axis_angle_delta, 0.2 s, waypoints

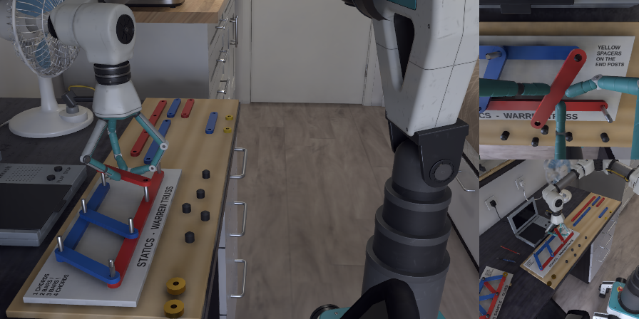R 546 -87 44, -1 2 -100, -69 -72 -1, 21, tips 0 -20 167, 13 9 166, -12 9 166. Base. Camera 495 778 513, -16 -88 -44, -98 19 0

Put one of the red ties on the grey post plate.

position: 0.0 0.0 -0.4; gripper: 0.6; thumb: 0.0 0.6 -0.2; index: -0.1 -0.4 -0.1; middle: 0.1 -0.4 -0.1
base: 0.0 0.0 0.0
